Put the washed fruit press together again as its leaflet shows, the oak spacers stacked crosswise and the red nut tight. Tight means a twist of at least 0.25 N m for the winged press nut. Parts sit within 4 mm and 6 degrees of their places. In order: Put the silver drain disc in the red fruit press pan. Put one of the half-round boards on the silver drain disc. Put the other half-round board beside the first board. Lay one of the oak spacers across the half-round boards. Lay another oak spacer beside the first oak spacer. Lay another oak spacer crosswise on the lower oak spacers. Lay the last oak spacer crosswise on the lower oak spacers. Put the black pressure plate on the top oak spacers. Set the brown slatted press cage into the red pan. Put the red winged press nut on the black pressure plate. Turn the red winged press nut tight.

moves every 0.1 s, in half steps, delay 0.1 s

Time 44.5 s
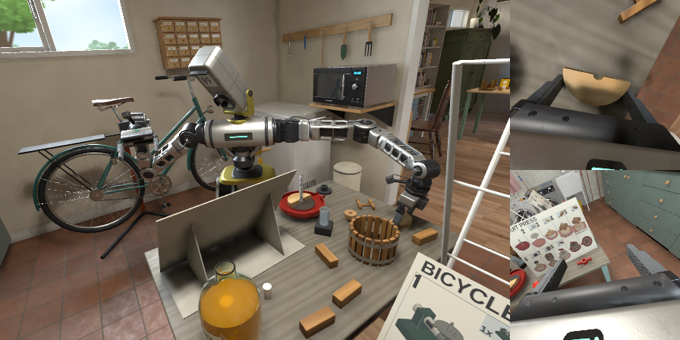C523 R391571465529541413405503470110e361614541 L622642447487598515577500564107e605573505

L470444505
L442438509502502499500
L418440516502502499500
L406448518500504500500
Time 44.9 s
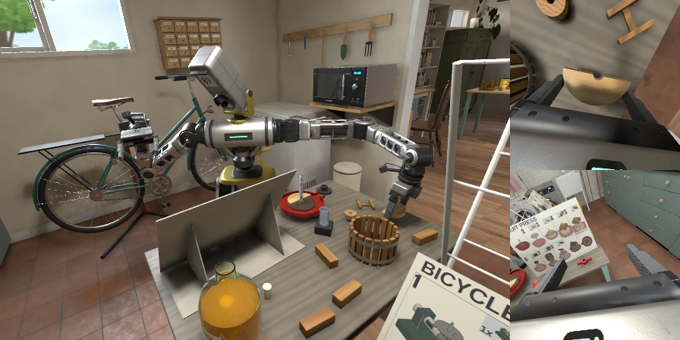C523 R391571465529541413405503470110e361614541 L614630448488598515577499563107e606572510

L401456521
L398462519501504502500
L395464521
L393468522501504502500
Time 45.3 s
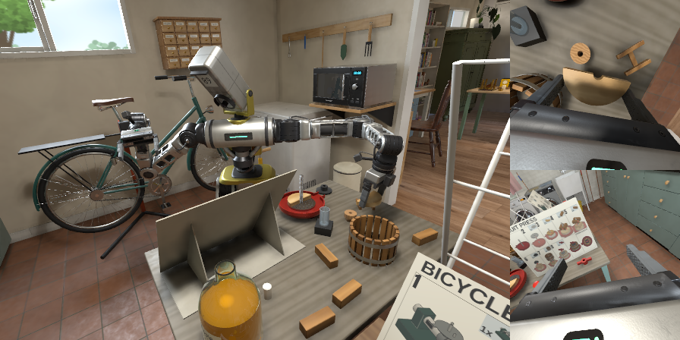C523 R391571465529541413405503470110e361614541 L593621453489598515579499561107e607572516

L393472522501504502500
L393478522501504502500
L392482524503504501500
L390488527503504501500
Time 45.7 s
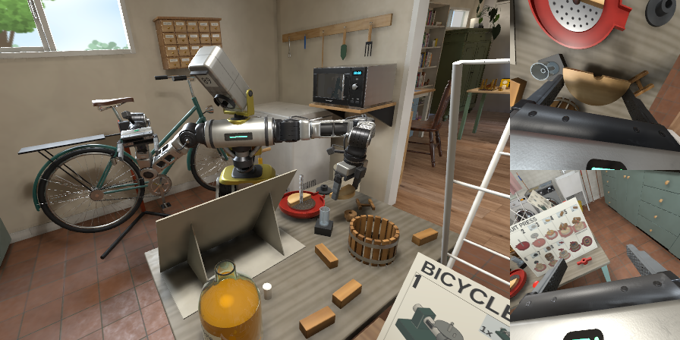C523 R391571465529541413405503470110e361614541 L570616457490598515581499559107e607571514

L392494526e491484460
L405508526501502502500e491484465
L422520525e493488471
L450530521
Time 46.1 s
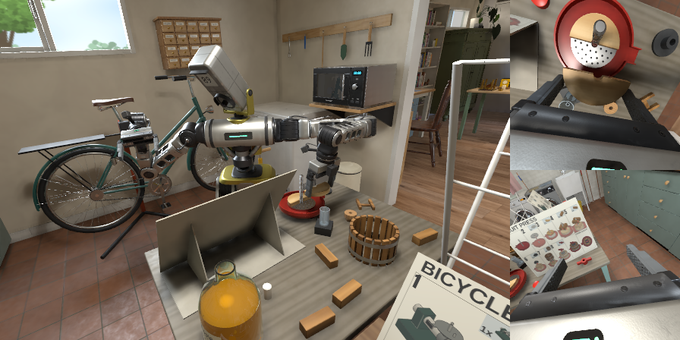C523 R391572465529541413405503470110e362614541 L550616463491598515582499558107e606568506

L475530514
L490524508
L495512504
L499504503
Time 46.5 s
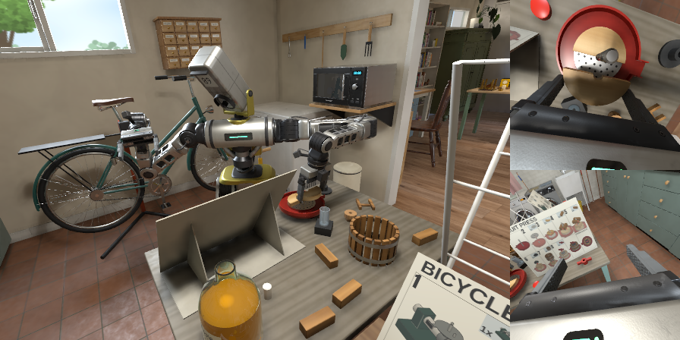C523 R391571465529541413405503470110e361614541 L545621466490598516582499558107e605569504

hold
hold
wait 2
L497510503
L493522509501502502500
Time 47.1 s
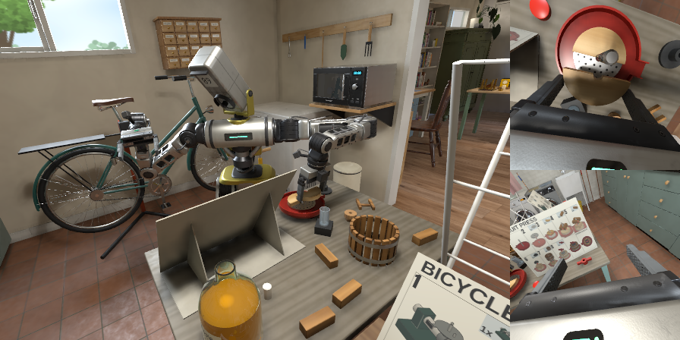C523 R391571465529541413405503470110e361614541 L545621466490598516582499558107e605569504

L489534515
L488540519499500503500
L487538518499500503500
L490530514
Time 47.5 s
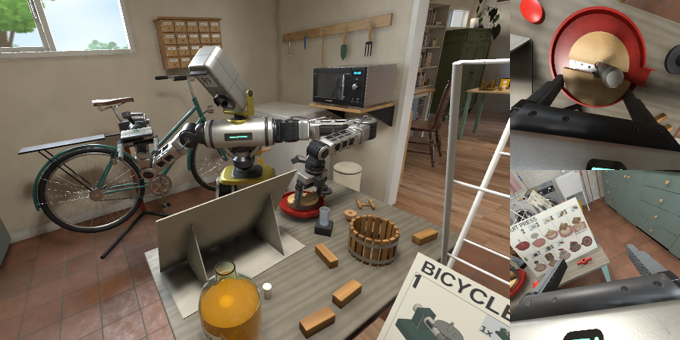C523 R391571465529541413405503470110e361614541 L542629469489598516582500557107e605570505

L493522509
L495514508
L497508503
L499504503500500500510
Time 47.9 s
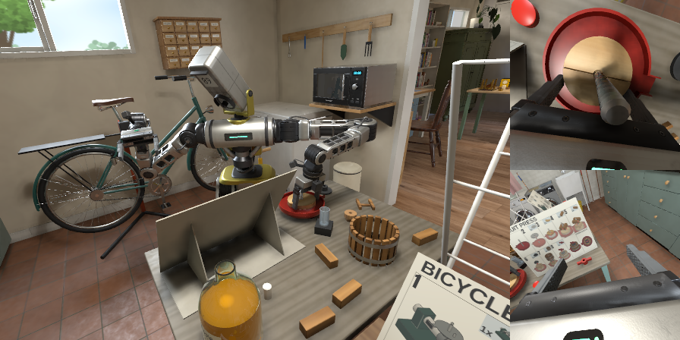C523 R391571465529541413405503470110e361614541 L541633471488598516582501557107e605571505

L500502500
hold
hold
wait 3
L504494494
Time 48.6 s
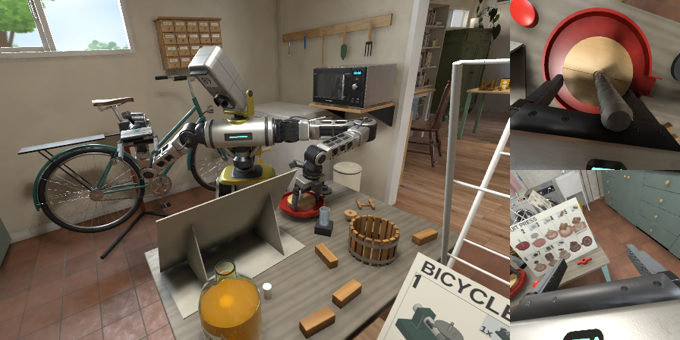C523 R391571465529541413405503470110e361614541 L541634471488598516582501557110e605571505

L508486488
L515466477
L522446468500498500497
L528434455494492496500
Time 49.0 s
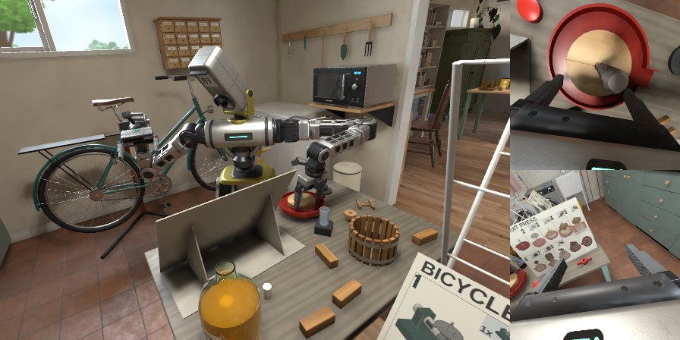C523 R391571465529541413405503470110e361614541 L543628468488598516582501557110e605571505

L528436451489486494493
L525452448484480491500
L523470448481476488496
L521480449478474487500
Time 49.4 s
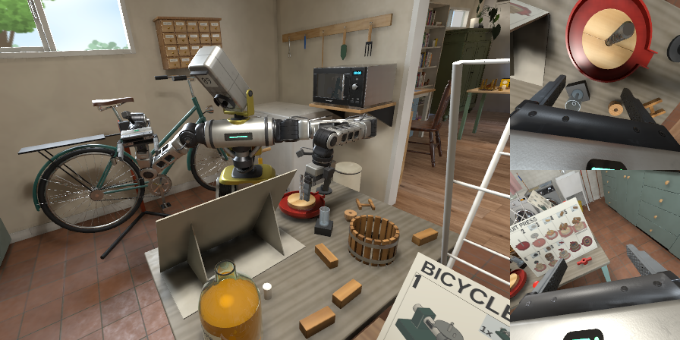C523 R391571465529541413405503470110e361614541 L549617457492600506575502566097e605569504

L520482452477474490495
L520482452476472492500
L521484449476472494495
L522484447479472495500
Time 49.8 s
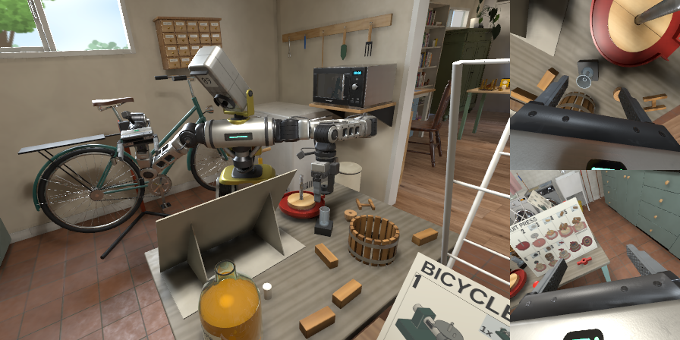C523 R391571465529541413405503470110e361614541 L553613447500599488561510579087e605568504

L522484445480470497494e497490493
L523486442480468499500e496490489
L524484439483468500494e494490483
L526486439486468503500
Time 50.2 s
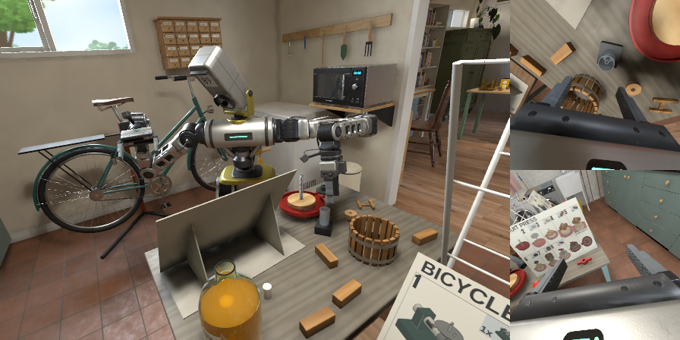C523 R391571465529541413405503470110e361614541 L558609435506596474542521588075e604566502

L526486439489466506493
L526488439490466508500
L525486437490466508494
L525486437490466508500
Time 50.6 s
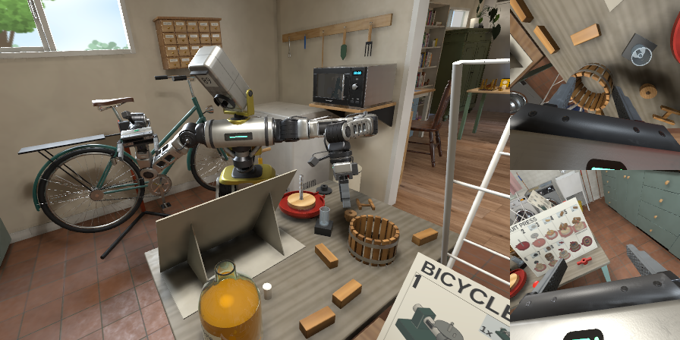C523 R391571465529541413405503470110e362614541 L564607421508595469518529594062e602565497

L525486437490466508494
L524486435488468507500
L526484434485470506500
L526484434487476505500e484488474
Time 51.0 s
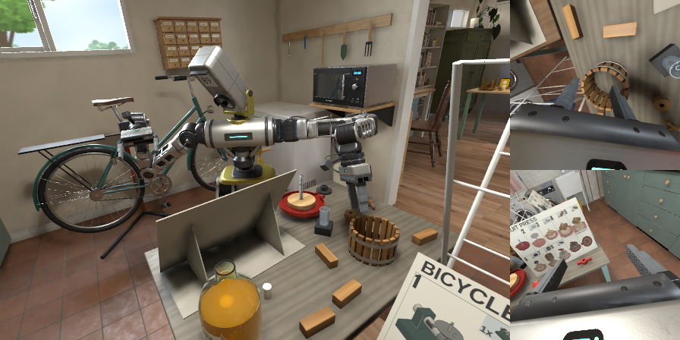C523 R391571465529541413405503470110e362614541 L569604408511593464493537593056e599563490

L526486439491484504500
L516488458
L509494479
L503498492497500499500
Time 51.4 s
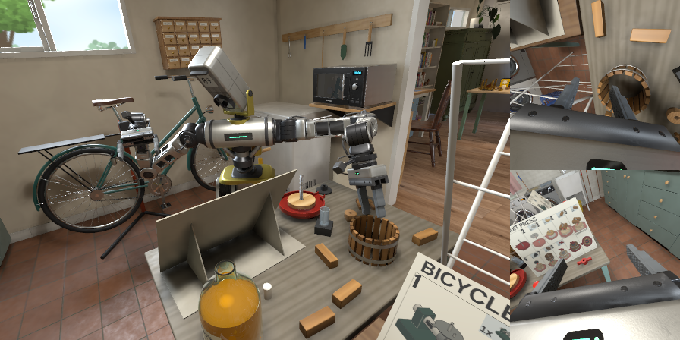C523 R391571465529541413405503470110e361614541 L573601397513591461483541589056e595561484

hold
hold
hold
B500500495
B500500482
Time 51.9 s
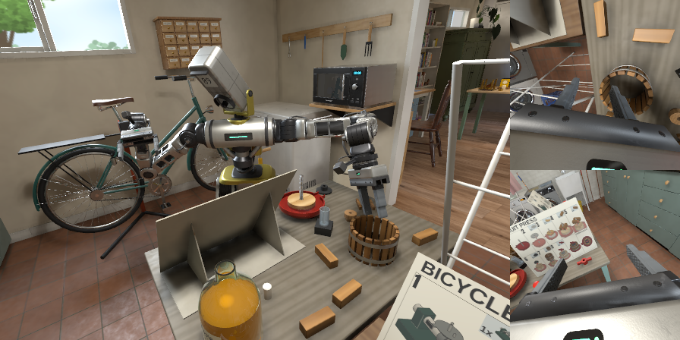C523 R391571465529541413405503470110e361614541 L574601396513591460483542589056e595561484

B500500464
R498500501 L496498500 B500500448
B500500439
R499500503 L497500499 B500500439
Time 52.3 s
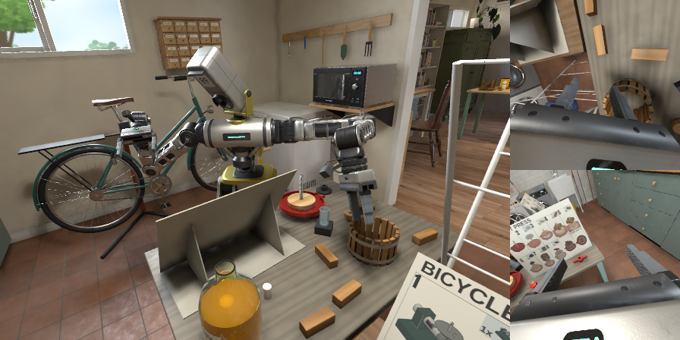C523 R384571473521541411402503479110e362614552 L560601388509591459491542590056e590561473

B500500446
R500500500 B500500460
B500500478
R501500497 L503500501
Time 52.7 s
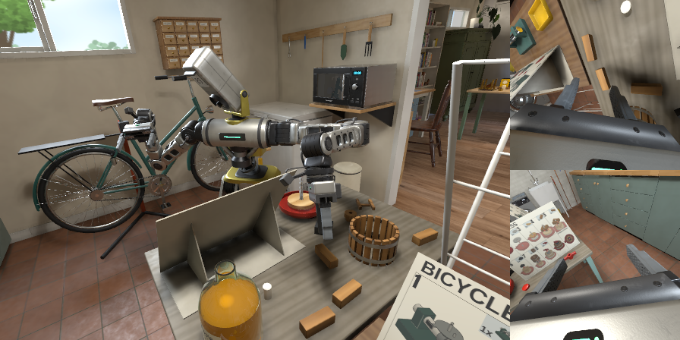C523 R375571490506541409400503495110e366614570 L534601377503591458506542590056e577561456

L504500500
hold
hold
hold
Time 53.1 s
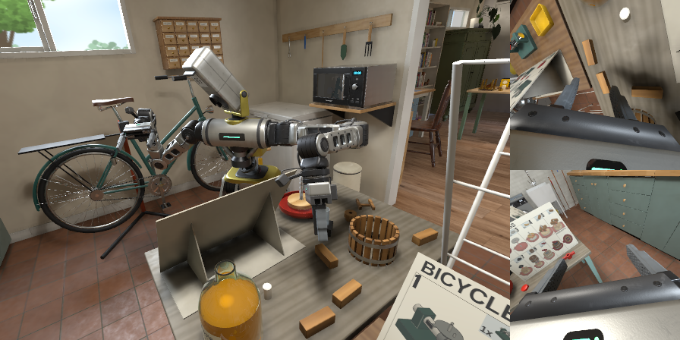C523 R375571490505541409400503496110e366614571 L533601376502591458506542590056e577561455

L502510493501498502500
L504522483502496506500
L505534474503490514500
L506538470504484522500
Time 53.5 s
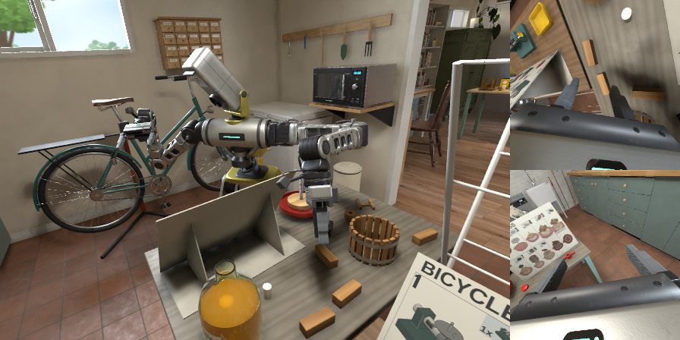C523 R375571490505541409400503496110e366614571 L533603375501591458504542591056e576562455

L508538469506482526500
L506538470506480526500
L504538471507480525500
L504538471508480527500
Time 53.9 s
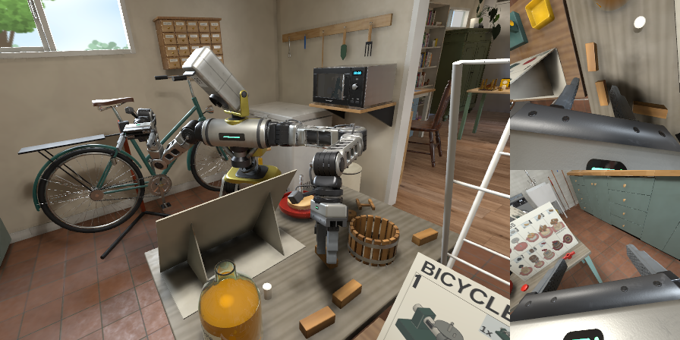C523 R375571490505541409400503496110e366614571 L535611368491592461486537592056e575565453

L504538471508480527500
L505538473509480524500
L503538473509482524500
L502538476509484522500
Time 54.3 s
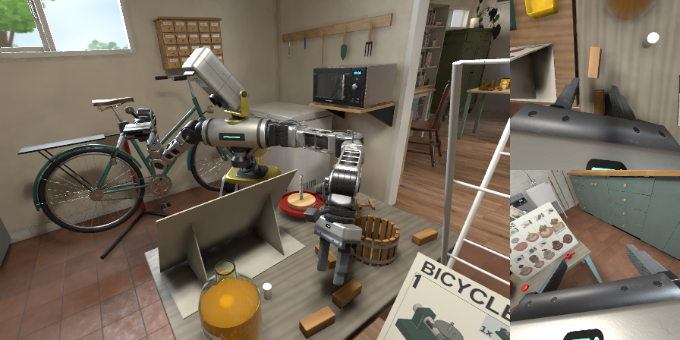C523 R375571490505541409400503496110e366614571 L536619362479591465466526590056e571569450

L498540479506488515500
L496536484503494507500
L496526491
L499514496
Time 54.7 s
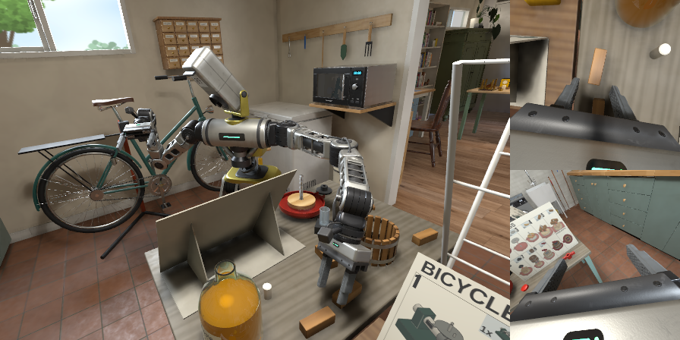C523 R375571490505541409400503496110e366614571 L535628358471590468456517588056e566574446

hold
L500502500
hold
hold
hold
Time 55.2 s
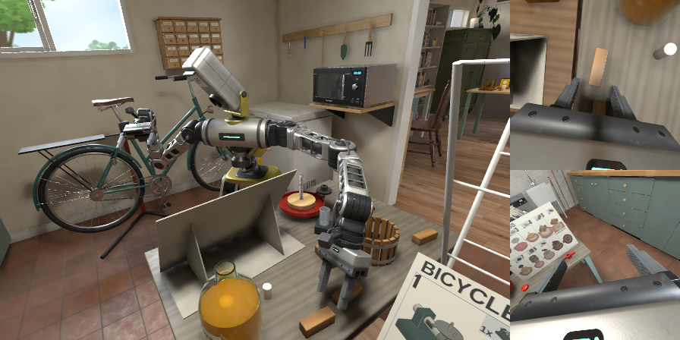C523 R375571490505541409400503496110e366614571 L535630357471590467455517588056e565575446

L495512498
L489526494
L486540490500502500500
L487546488
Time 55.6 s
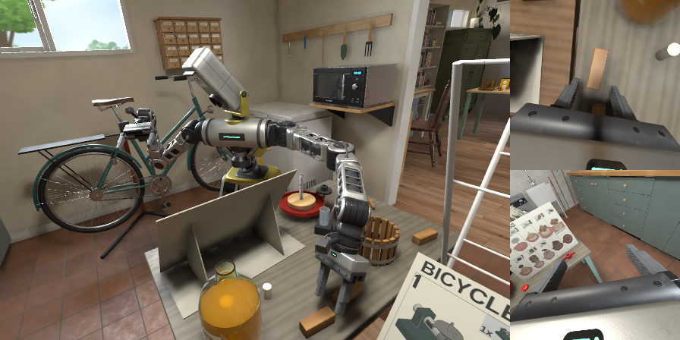C523 R375571490505541409400503496110e366614571 L534633356471590468456517588056e564576445

L489540489
L495528491
L498514494500500500500
L499508498
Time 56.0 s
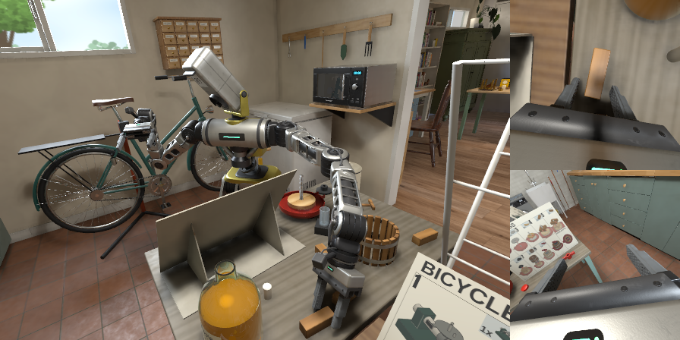C523 R375571490505541409400503496110e366614571 L532641354470590468456517588056e559580443

L500504500
hold
L500500500
L500500500500500500460
L500500500500500500460
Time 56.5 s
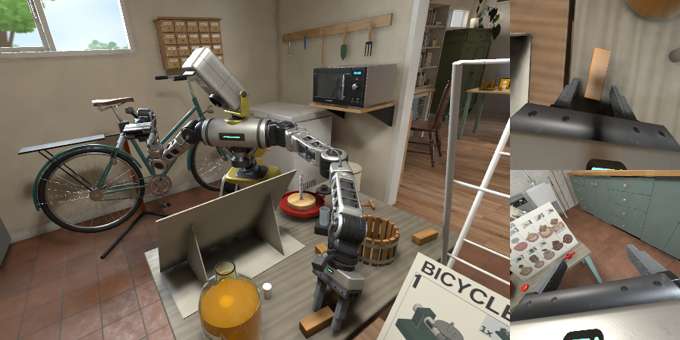C523 R375571490505541409400503496110e366614571 L532641354470590468456517588056e558581442

L500500500500500500460
L500500500500500500481
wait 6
L500502500
hold
hold
L500494500
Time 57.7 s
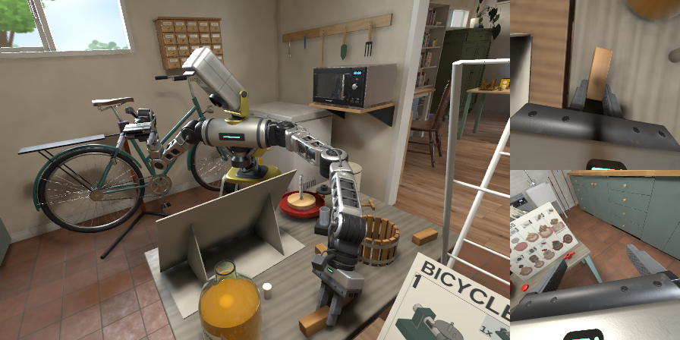C523 R375571490505541409400503496110e366614571 L532641354470590468456517588027e558581442

L501484502
L501466515
L503452535502502499500
L509444563502506499500
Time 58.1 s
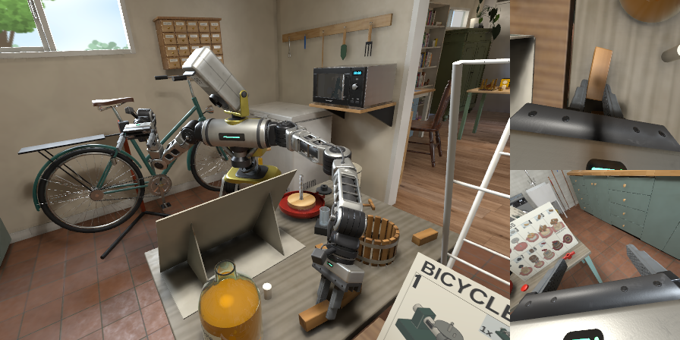C523 R375571490505541409400503496110e366614571 L532637356471590468456517588027e560579444

L514446587504512499500
L519454602506518498500e582472563
L522458607508526499500
L525464610510532498500
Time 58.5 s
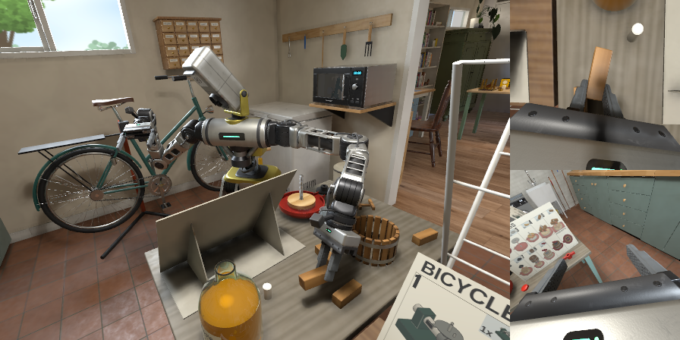C523 R375571490505541409400503496110e366614571 L535626375469591473466516593027e577573455

L525468610511534496500
L524472608511536496500
L521474605510538498500
L519478600510538498500
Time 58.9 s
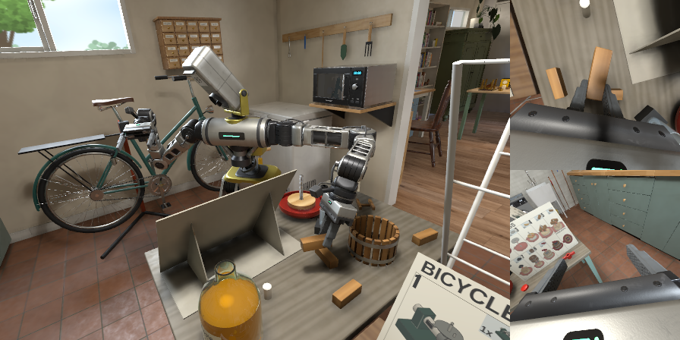C523 R375571490505541409400503496110e367614571 L540619398467594487490510599027e589571468

L517480594509538496500
L513484589509540496500
L507486587507540497500
L504488584506540498500e515508535
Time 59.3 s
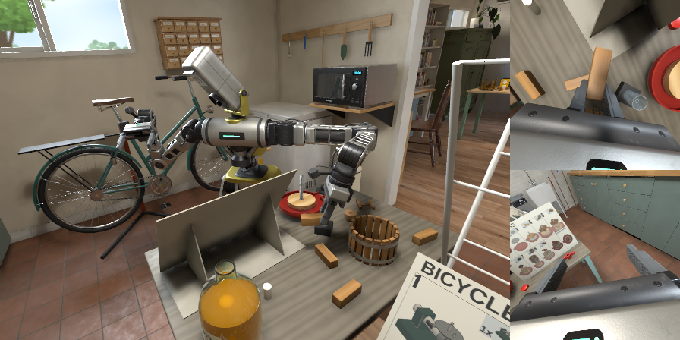C523 R375571490505541409400503496110e367614571 L544615418468595502518504598027e595571479

L501488581506538500500e512508532
L497488576506538500500e510506526
L494488573506540500500e507502523
L491492572505540502500e505504519
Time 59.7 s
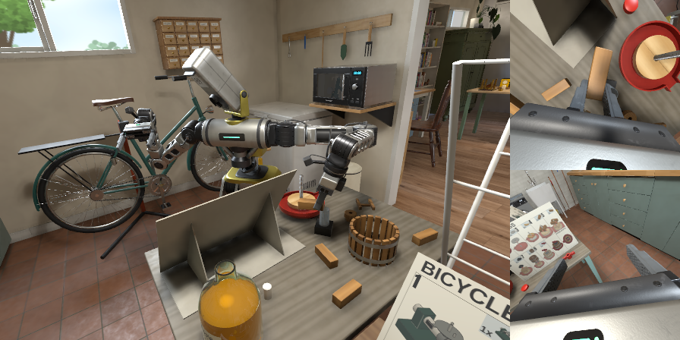C523 R375571490505541409400503496110e366614571 L544613435471595514544500590027e598572486

L486492570505538502500e505504518
L483492567506538504500e502502512
L478494566506538504500e503500507
L469498572507538506500e503502507
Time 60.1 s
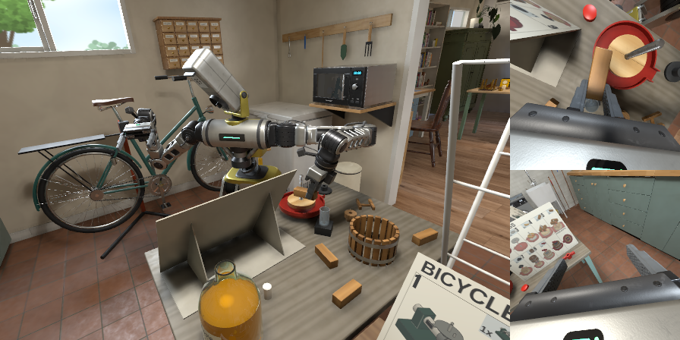C523 R375571490505541409400503496110e365614571 L540612450475594525568499573027e599573491

L463502576505536507500e503504507
L462510570504526505500
L468520557503514503500
L483528534501506504500
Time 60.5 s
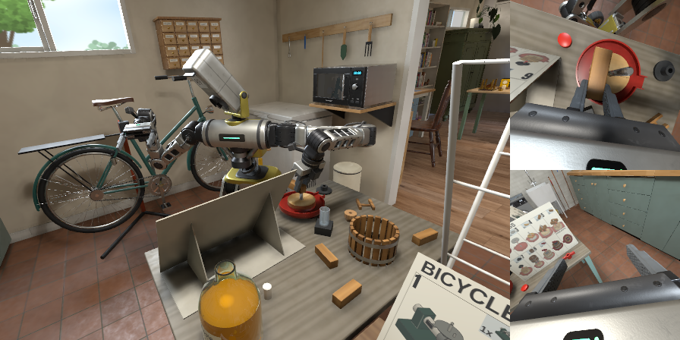C523 R375571490505541409400503496110e365614571 L533613465478592533583499556027e600573492

L497530514501502502500
L504522505
L504512500
L502504499
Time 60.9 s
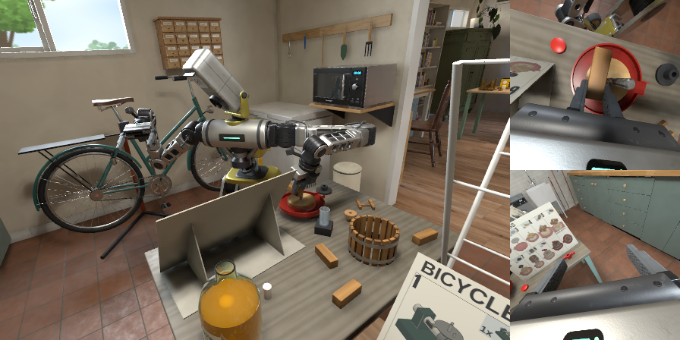C523 R375571490505541409400503496110e365614571 L532618468478592534584500555027e600573494

hold
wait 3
L505510502
L511524502501502502500
L517534504
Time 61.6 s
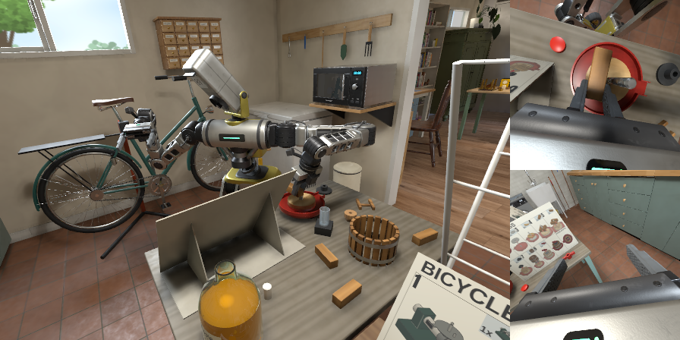C523 R375571490505541409400503496110e365614571 L533619468478592534584500555027e600573495

L515538505500502500500
Re502500499 L510532503e502506510
L504520500
L502510499
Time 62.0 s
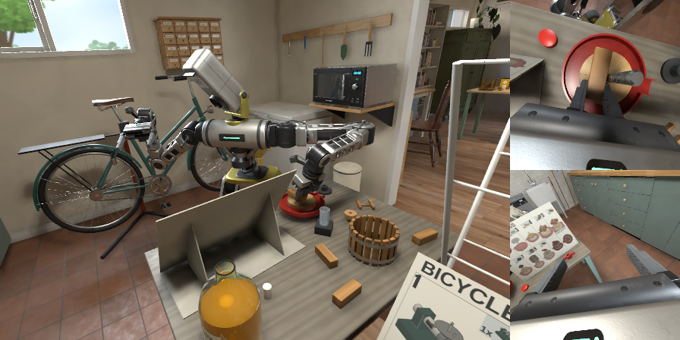C523 R375571490505541409400503496110e365614571 L535627469478591535584500554027e601573498

L501506502500500500510
hold
hold
hold
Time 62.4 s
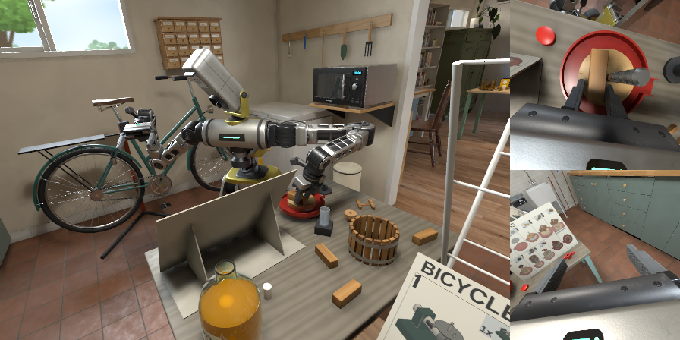C523 R375571490505541409400503496110e365614571 L536628469478591534584500554037e601574499

hold
hold
L499500498500500500494
hold
hold
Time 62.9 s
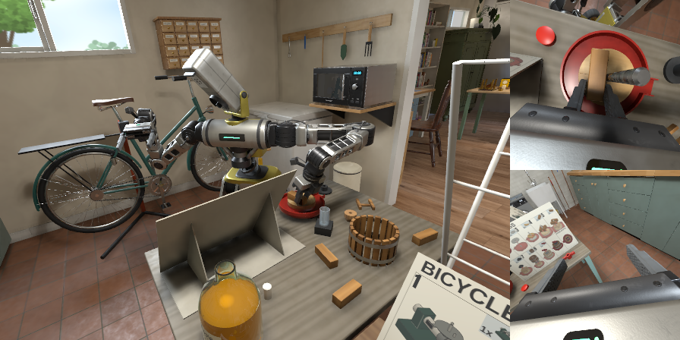C523 R375571490505541409400503496110e365614571 L536628469478591534584500554031e601574499

hold
L500500500500500500491
hold
hold
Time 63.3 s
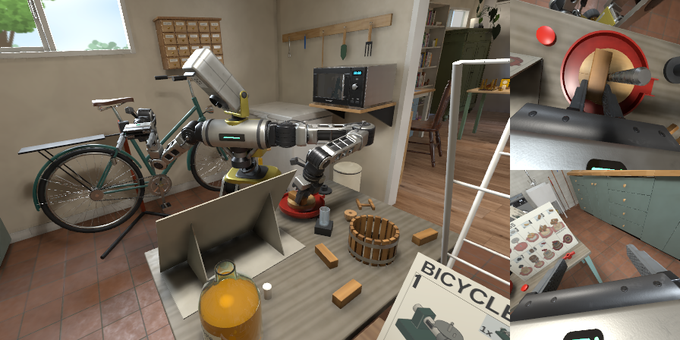C523 R375571490505541409400503496110e365614571 L536628469478591534584500554027e601574498

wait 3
L499500503
L499498503
L499498503
L499500503500498500500
hold
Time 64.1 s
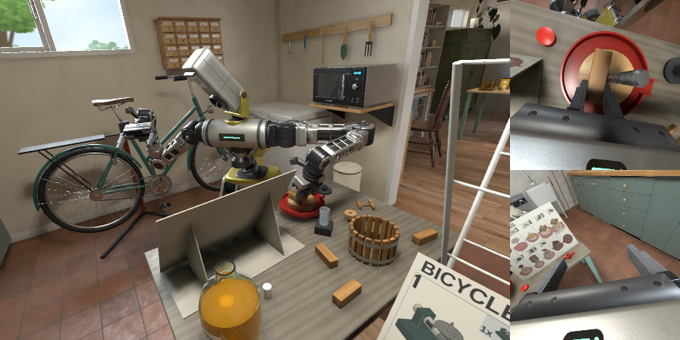C523 R375571490505541409400503496110e365614571 L535628469478591534584500554027e601574499

L500502500500498500509
hold
L500500500500500500510
L500500500500500500503
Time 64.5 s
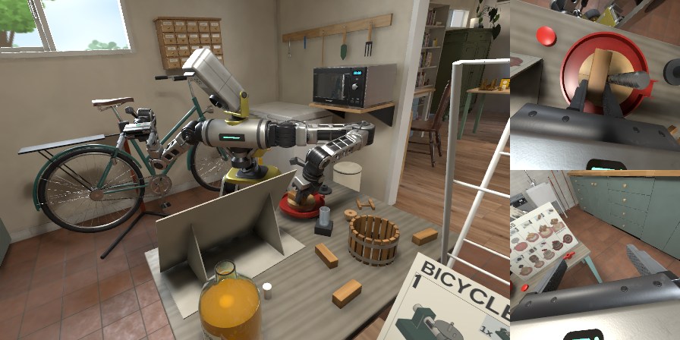C523 R375571490505541409400503496110e365614571 L535628469478591534584500555027e601574499

hold
hold
L500500500500500500506
hold
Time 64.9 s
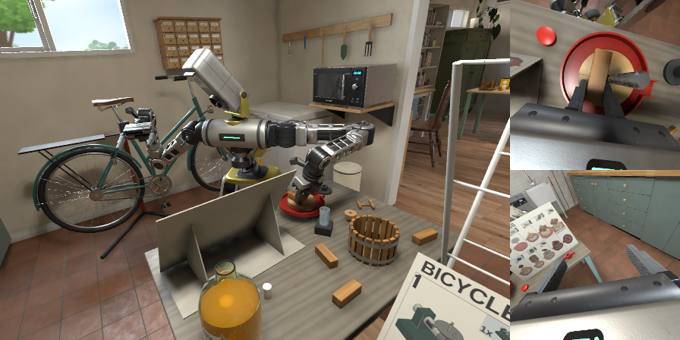C523 R375571490505541409400503496110e365614571 L535628469478591534584500555030e601574499

hold
hold
L501492497
L502482495
L506458489
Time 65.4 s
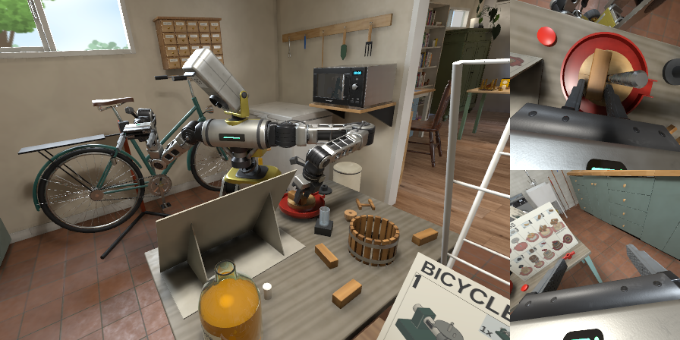C523 R375571490505541409400503496110e365614571 L535627469478591534584500555036e601574499

L510438481499496498500
L519432461492486490500
L525438441485474482505
L526452434480460476500
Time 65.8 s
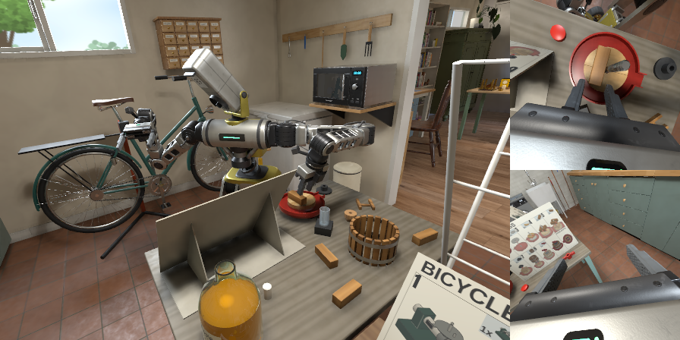C523 R375571490505541409400503496110e365614571 L539615463480594528580499561036e601574498

L525464437475452473508
L524472439471450475500
L522476440471448479505
L518480442470446484500
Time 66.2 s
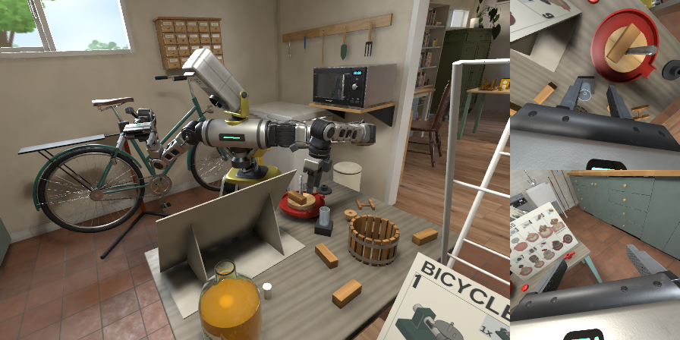C523 R375571490505541409400503496110e365614571 L544607449492600505554500584051e600573493

L518480442472446487504
L518482440471446492500
L519482437468446495505
L517484438470444499500
